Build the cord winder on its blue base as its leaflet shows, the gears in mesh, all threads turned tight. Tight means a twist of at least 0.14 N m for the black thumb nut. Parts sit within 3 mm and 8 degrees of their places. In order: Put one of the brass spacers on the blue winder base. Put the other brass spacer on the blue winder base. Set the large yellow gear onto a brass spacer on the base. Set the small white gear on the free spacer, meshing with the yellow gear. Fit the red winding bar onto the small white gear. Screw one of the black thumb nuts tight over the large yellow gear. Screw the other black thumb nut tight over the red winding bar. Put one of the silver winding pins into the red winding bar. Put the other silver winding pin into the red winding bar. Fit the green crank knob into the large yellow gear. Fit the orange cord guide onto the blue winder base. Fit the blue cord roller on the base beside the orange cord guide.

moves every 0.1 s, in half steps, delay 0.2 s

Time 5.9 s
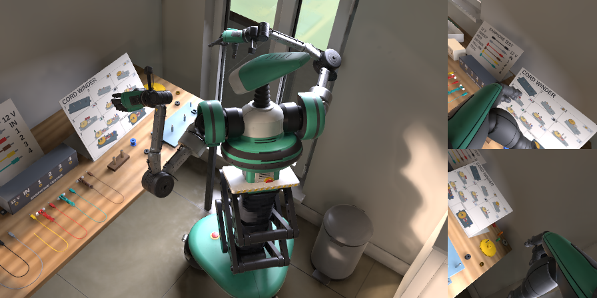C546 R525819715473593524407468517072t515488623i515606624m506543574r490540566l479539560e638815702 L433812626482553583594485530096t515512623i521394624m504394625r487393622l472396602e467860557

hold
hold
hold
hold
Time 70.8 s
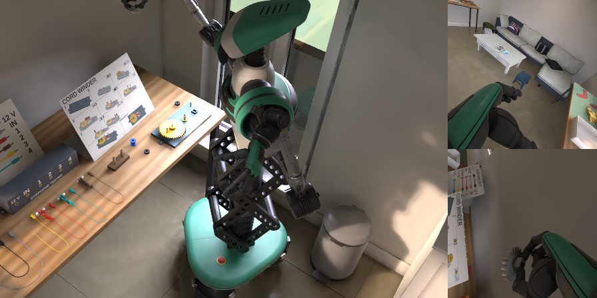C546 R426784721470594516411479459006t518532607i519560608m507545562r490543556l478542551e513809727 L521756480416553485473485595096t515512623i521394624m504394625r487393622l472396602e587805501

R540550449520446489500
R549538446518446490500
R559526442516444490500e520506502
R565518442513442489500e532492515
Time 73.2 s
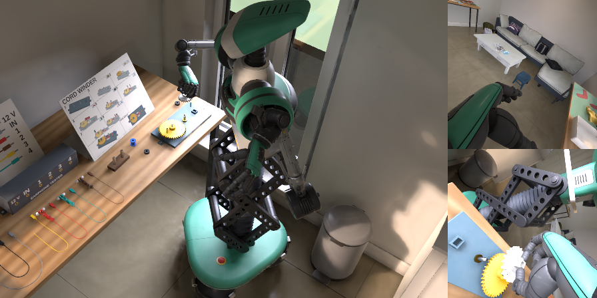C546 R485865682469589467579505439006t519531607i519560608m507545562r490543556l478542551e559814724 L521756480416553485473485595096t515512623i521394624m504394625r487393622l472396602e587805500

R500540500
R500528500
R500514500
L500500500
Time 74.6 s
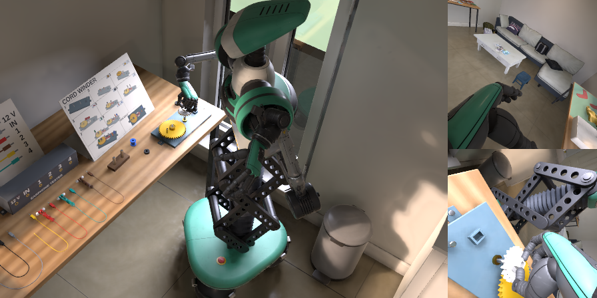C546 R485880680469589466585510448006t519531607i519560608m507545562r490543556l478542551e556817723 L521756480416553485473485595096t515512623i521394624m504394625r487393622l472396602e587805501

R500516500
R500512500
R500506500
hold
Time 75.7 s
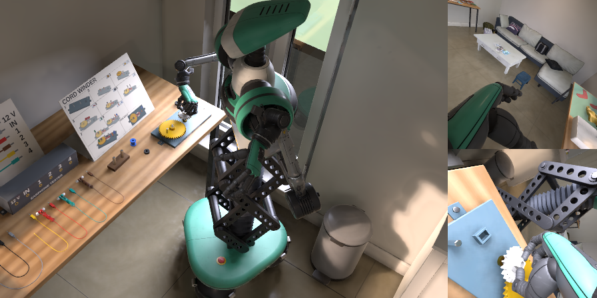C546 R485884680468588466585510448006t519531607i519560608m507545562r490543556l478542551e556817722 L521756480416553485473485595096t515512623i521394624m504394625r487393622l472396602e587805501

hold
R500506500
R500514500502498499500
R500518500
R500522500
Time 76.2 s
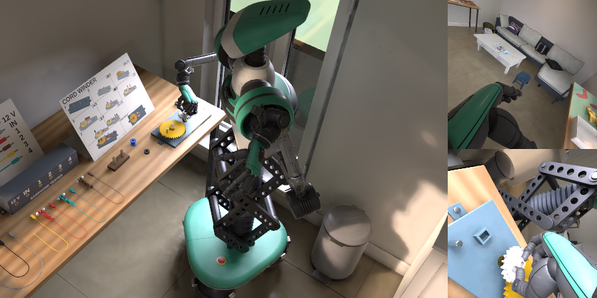C546 R485885680469588466585510448006t519531607i519560608m507545562r490543556l478542551e556818722 L521756480416553485473485595096t515512623i521394624m504394625r487393622l472396602e587805501

R500524500
R497518499
R500512500
R500512500
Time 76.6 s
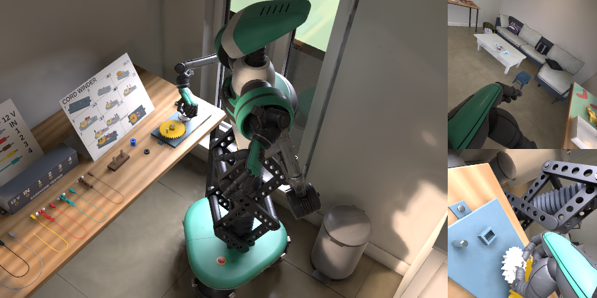C546 R485889680469589466585510449006t519531607i519560608m507545562r490543556l478542551e555819722 L520756480416553485473485595096t515512623i521394624m504394625r487393622l472396602e587805501

hold
hold
hold
Rt499502499i500496498
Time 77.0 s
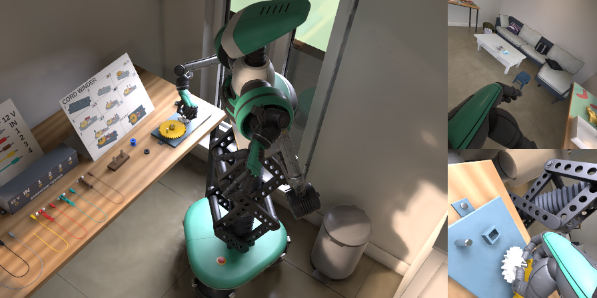C546 R485891680469589466585510449006t519531607i519560608m507545562r490543556l478542551e554819721 L521756480416553485473485595096t515512623i521394624m504394625r487393622l472396602e587805501

Rt500499500i500499500
Ri500501500
Rt500498500i500502500
Rt500498500i500503499
Rt500497501i500503500
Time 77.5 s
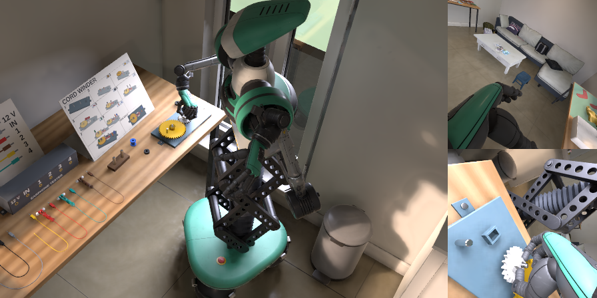C546 R485891680469589466585510449008t519530607i519561608m507545562r490543556l478542551e554819721 L521756480416553485473485595096t515512623i521394624m504394625r487393622l472396602e587805501

Rt499493499i499508500m500499504r500499502l500499503
Rt499495499m500499506r500498506
Rt499497499i499505500m500500506r500499505l501498506
Rt499500500i499502500m500500506
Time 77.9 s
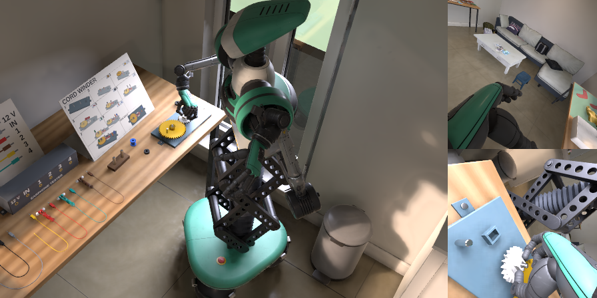C546 R485891680469589466585510449016t518524607i518567608m507544565r490542558l478541552e554819721 L521756480416553485473485595096t515512623i521394624m504394625r487393622l472396602e587805501

R500494500m500500506r500500502l500500503
R500484500r500500502l500500502
R502472499r500500502l500500502
R500464500r500500502
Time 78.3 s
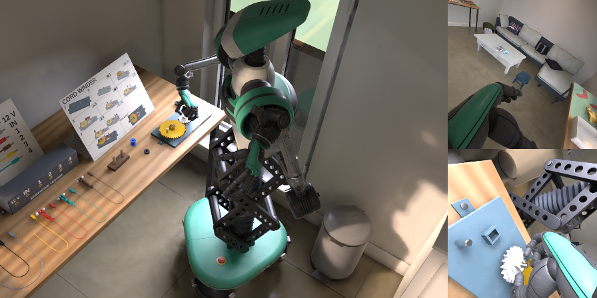C546 R485889680469589466585510449019t517523607i517571608m507544573r490541563l478540558e555819722 L521756480416553485473485595096t515512623i521394624m504394625r487393622l472396602e587805501

R491458497504506501500
R472456492508512499500r500499501
R449448485511522496500r500499501
R425434483512534492500
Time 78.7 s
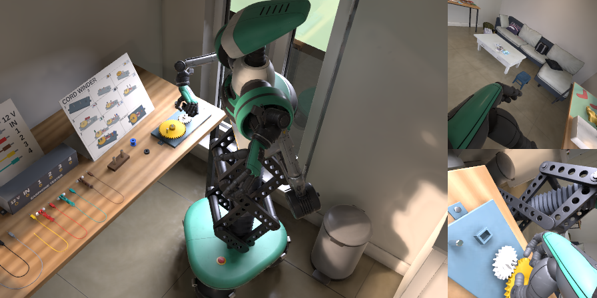C546 R483882680468590470583512446019t517523607i517571608m507544574r490541565l478539559e555817723 L521756480416553485473485595096t515512623i521394624m504394625r487393622l472396602e587805501

R412420483509544491500
R406412485508550491500
R407410493506554492500
R412408502504558492500
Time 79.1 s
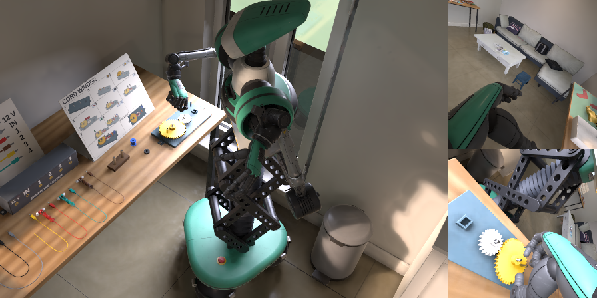C546 R469869677467593485569513429019t517523607i517571608m507544574r490540566l478539559e542819724 L521756480416553485473485595096t515512623i521394624m504394625r487393622l472396602e587805501

R420410514501560496500
R432414523497560499500
R444418535496560501500
R460422549495560504500
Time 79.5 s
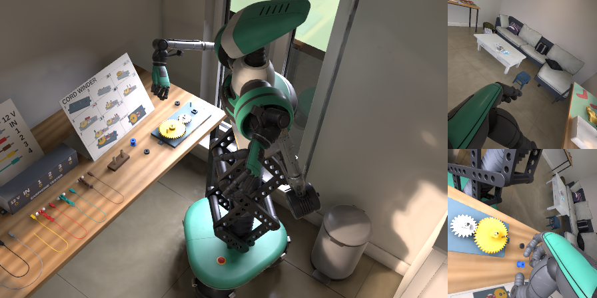C546 R452851679468595502536514408019t517523607i517571608m507544574r490540566l478539559e531818725 L520756480416553485473485595096t515512623i521394624m504394625r487393622l472396602e587805501

R473426564494558506500
R486432577492558507500
R494434589490558508500
R501436599488558508500
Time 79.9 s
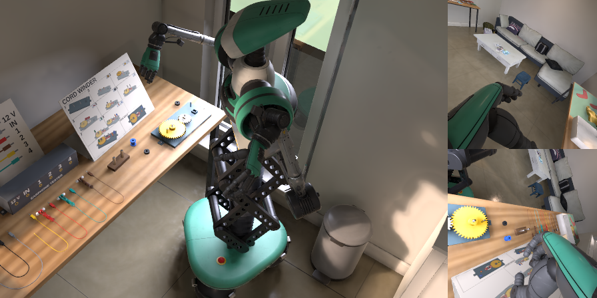C546 R443834691468594512491509401019t517523607i517571608m507544574r490540566l478539559e532819725 L521756480416553485473485595096t515512623i521394624m504394625r487393622l472396602e587805501

R506436606486556509500
R510438611484554509500
R506438614484552508500
R499436616483548506500
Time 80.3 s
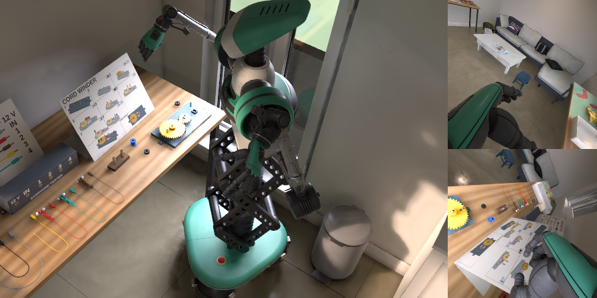C546 R443822709468594514457499410019t517523607i517571608m507544574r490540566l478539559e537821723 L521756480416553485473485595096t515512623i521394624m504394625r487393622l472396602e587805501

R485432613483544506500
R470428605484542503500
R456436590487538500500
R449452574491532497500
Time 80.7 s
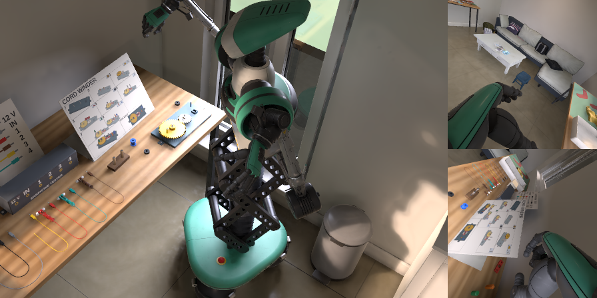C546 R441809731468594513430486429019t517523607i517571608m507544574r490540566l478539559e532817726 L521756480416553485473485595096t515512623i521394624m504394625r487393622l472396602e587805501

R456478551495524497500
R473502526501516497500
R488514508504510499500
hold
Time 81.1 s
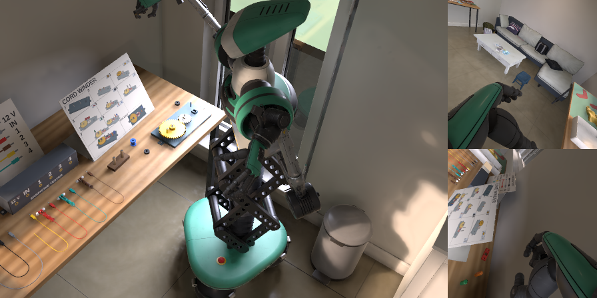C546 R433801745473596513417484447019t517523607i517571608m507544574r490540566l478539559e526809731 L520756480416553485473485595096t515512623i521394624m504394625r487393622l472396602e587805501

hold
hold
hold
Rt500499501i500501502m500500501
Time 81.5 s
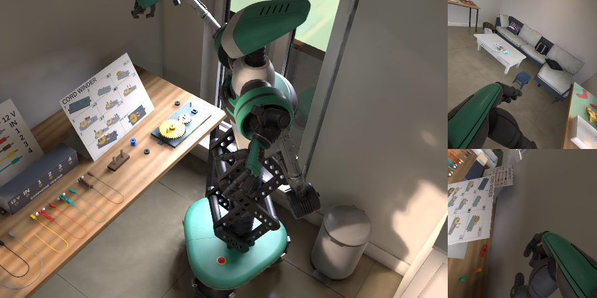C546 R432803745474595515415485449019t517523607i517571608m507544574r490540566l478539559e526810730 L521756480416553485473485595096t515512623i521394624m504394625r487393622l472396602e587805501

Rt501495508i500508510m499501512
Rt502482516i501521516m498509532
Rt499472515i503529513m499538546
Rt500473507i506523505m501559535
Rt498483500i506511499m502543516
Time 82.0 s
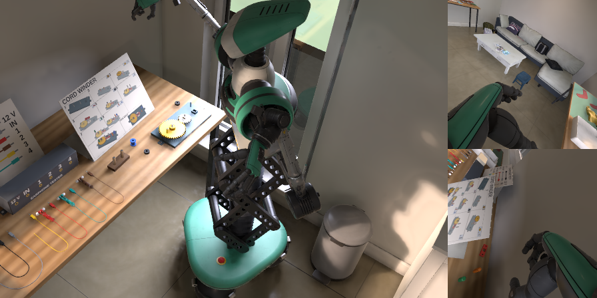C546 R432803745474595515415485449055t518505623i518595625m504556610r490540566l478539559e526810730 L521756480416553485473485595096t515512623i521394624m504394625r487393622l472396602e587805501

Rt498493499m501524501
Rt498497499m500510499
hold
hold
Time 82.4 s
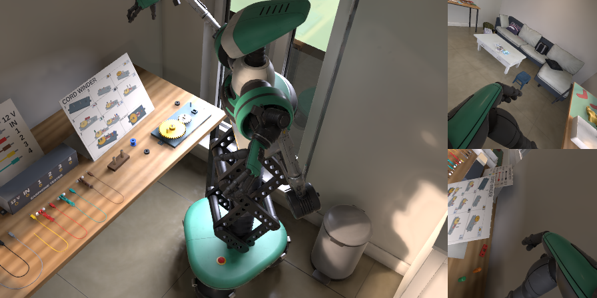C546 R432803745474595515415485449096t515488623i524605624m506605625r490540566l478539559e526810730 L521756480416553485473485595096t515512623i521394624m504394625r487393622l472396602e587805501

R500504500 L499504498
R500514500e492518496 L499512498e495512497
R499526498e487534494 L497524499e495524497
R499538498499500498500e485548492 L497536499e492536496
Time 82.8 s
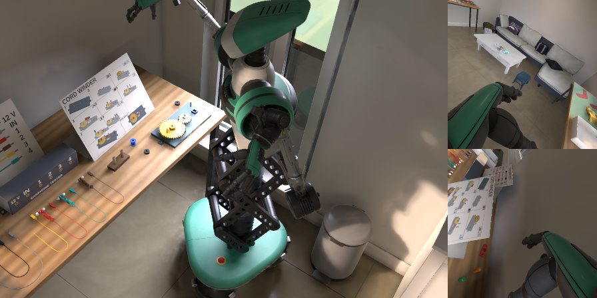C546 R432805745474595515415485449096t515488623i524606624m506606625r490540566l478539559e526811730 L521758480416553485473485595096t515512623i521394624m504394625r487393622l472396602e587806501

R497544499e487552494 L497542499e496542499
R498554501e489560491 L498552501e497552505
R500558500e491562491 L498558501499500498500e501556508
R500550500e491556492 L500552500e498552507
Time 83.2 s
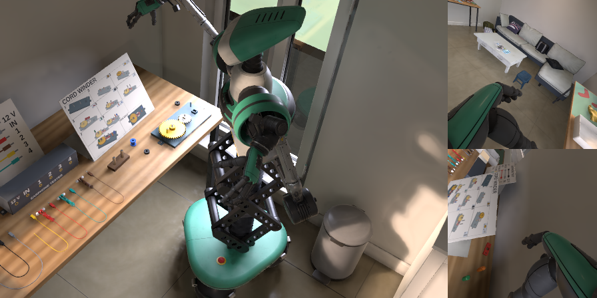C546 R431813745475596515415486449096t515488623i524606624m506606625r490540566l478539559e524822728 L520766480416553485473485595096t515512623i521394624m504394625r487393622l472396602e587815501

R500546500e492552494 L500546500e497546503
R500544500e491550497 L500542500e496544501
R500546500e491552497 L498546501e497548503
R500546500e489552497 L500548500e494550502
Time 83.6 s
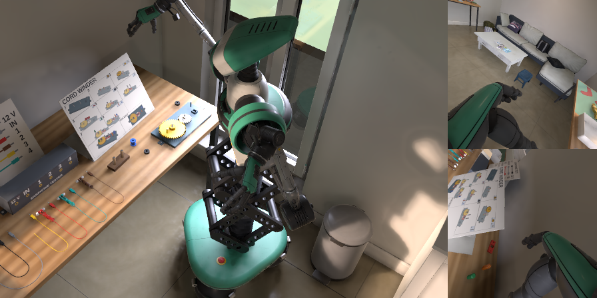C546 R431824745475596515415486449096t515488623i524606624m506606625r490540566l478539559e522833727 L520777480417553485473486595096t515512623i521394624m504394625r487393622l472396602e586825502

R500548500e488554496 L500548500e494550502
R500548500e488554496 L500546500e494550502
R500546500e488552496 L497546499e495548504
R500546500e490552495 L499546498e496548506
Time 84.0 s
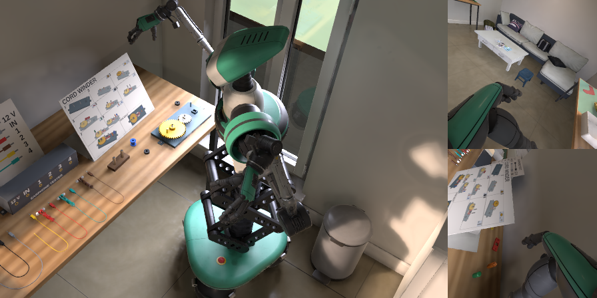C546 R431833745475596515415486449096t515488623i524606624m506606625r490540566l478539559e520844726 L520786480417554485473486595096t515512623i521394624m504394625r487393622l472396602e585836503

R500544500499500498500e489548497 L500544500e495544504
R500542500e489550497 L500542500e494544502
R500544500e489552497 L500544500e494546502
R500546500e488556496 L500546500e495548504
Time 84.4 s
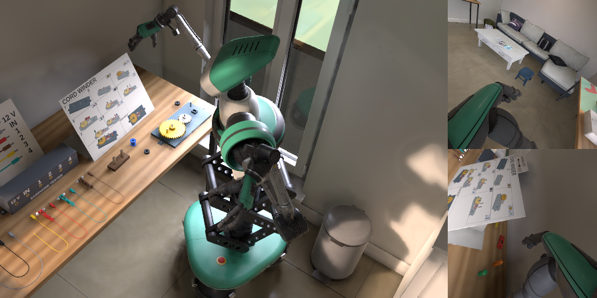C546 R431843745475596515415486449096t515488623i524606624m506606625r490540566l478539559e518854725 L520797480417553485473486595096t515512623i521394624m504394625r487393622l472396602e584845504

R500544500e488556496 L502546499e494548502
R500544500e486556496 L502544499e494548502
R500544500e486556496 L502544499e494548502
R502540499500500500500e484554497 L502540499e492544501
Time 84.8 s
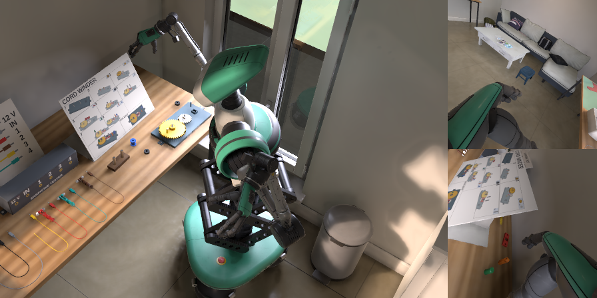C546 R431853745475596515415486449096t515488623i524606624m506606625r490540566l478539559e516866724 L520806480417553485473486595096t515512623i521394624m504394625r487393622l472396602e583855504

R503530501501500502500e483548499 L503532501e490536495
R503518501e485536501 L503520501501500502500e491526492
Re490520501 L504508501
R502498499
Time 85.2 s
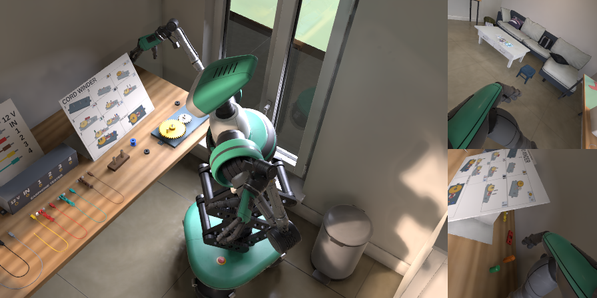C546 R432858745474595515416485449096t515488623i524606624m506606625r490540566l478539559e512876724 L520812480416553485473485595096t515512623i521394624m504394625r487393622l472396602e581863504

hold
hold
hold
hold
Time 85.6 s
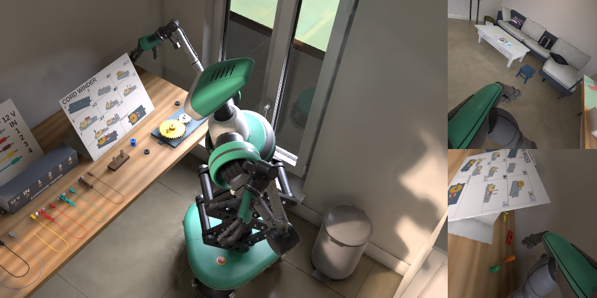C546 R432858745474595515416485449096t515488623i524606624m506606625r490540566l478539559e512876724 L521811480416553485473485595096t515512623i521394624m504394625r487393622l472396602e581863503

hold
hold
hold
hold
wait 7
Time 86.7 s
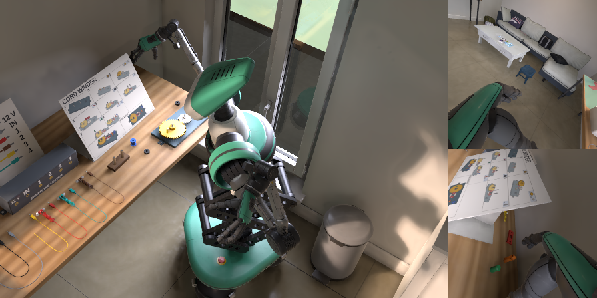C546 R432858745474596515415485449096t515488623i524606624m506606625r490540566l478539559e512876724 L520812480416553485473485595096t515512623i521394624m504394625r487393622l472396602e581863503

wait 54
R494500500500498500500t500509501i500492501m500495500
R483502499502492499500m500494500
R461514498503482497500m500494500
R440528497504474494500t500503501m500498501
R414538489506464494500t500500501m500497500
